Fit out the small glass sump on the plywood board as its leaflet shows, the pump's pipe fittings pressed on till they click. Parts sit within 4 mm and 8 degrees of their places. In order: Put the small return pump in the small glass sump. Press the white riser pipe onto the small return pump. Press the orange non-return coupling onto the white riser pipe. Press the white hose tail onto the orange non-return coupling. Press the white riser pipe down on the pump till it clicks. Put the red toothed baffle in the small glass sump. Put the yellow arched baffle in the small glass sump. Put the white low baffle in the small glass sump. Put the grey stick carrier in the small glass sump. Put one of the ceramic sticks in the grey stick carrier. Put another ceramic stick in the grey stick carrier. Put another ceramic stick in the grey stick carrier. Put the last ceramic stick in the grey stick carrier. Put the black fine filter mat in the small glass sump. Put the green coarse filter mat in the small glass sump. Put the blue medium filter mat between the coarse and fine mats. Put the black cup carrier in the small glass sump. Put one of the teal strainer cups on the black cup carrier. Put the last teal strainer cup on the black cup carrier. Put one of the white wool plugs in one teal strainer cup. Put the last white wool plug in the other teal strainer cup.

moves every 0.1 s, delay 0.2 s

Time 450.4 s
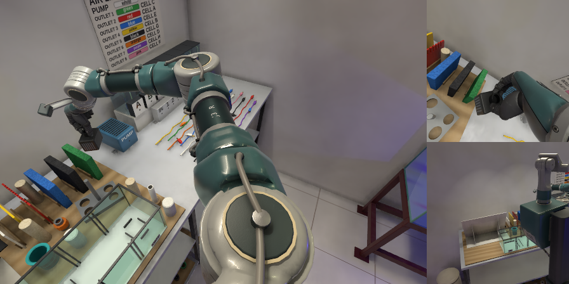C545 R395619384501600500416501555021t515528624i524563625m507563625r490543556l478542551e495557352 E426544

B490493451
B492494459
B494495467
B495496477
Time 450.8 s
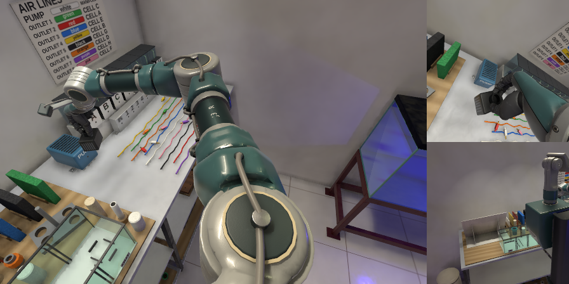C545 R395619384501600500416501555021t515528624i524563625m507563625r490543556l478542551e495557351 E426544

B497498486
Rt503522493
hold
hold
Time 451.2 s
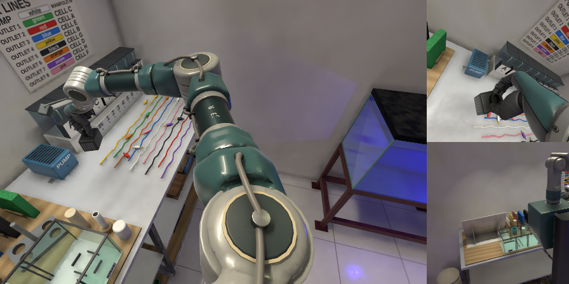C545 R395619384501600500416501555021t515528624i524563625m507563625r490543556l478542551e495557351 E426544

hold
hold
hold
hold
